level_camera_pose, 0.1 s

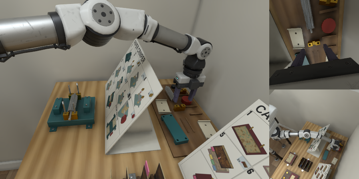R 241 401 534, -1 100 -1, 97 1 23, 62. Base. Camera 480, 4 57 82, 100 -7 0
R560600384499600499597501523062 B500500500

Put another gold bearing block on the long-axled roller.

R560605383499600500598501522062
